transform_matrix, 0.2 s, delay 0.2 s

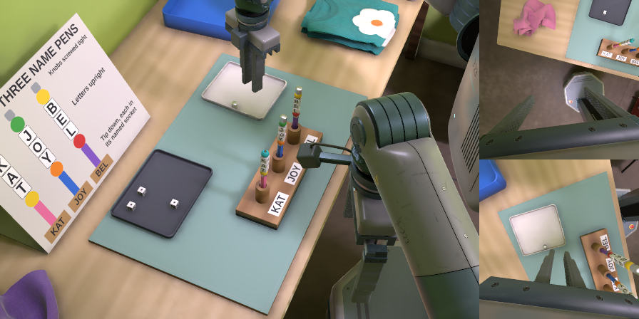R 521 -266 126, -1 1 -100, -64 77 2, 24. L 363 299 332, 0 0 -100, 0 -100 0, 128. Base. Camera 513 771 1098, 2 -64 -77, -100 -3 0
right matrix: -0.769 -0.639 -0.014 0.521 -0.639 0.769 0.009 -0.266 0.005 0.016 -1.000 0.126; gripper: 0.024
left matrix: 1.000 0.001 -0.001 0.363 0.001 -1.000 -0.001 0.299 -0.001 0.001 -1.000 0.332; gripper: 0.128
base: 0.000 0.000 0.000

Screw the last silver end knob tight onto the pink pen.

right matrix: -0.400 -0.917 -0.005 0.559 -0.917 0.400 0.003 -0.301 -0.001 0.005 -1.000 0.056
left matrix: 1.000 0.001 -0.003 0.363 0.001 -1.000 -0.001 0.299 -0.003 0.001 -1.000 0.332
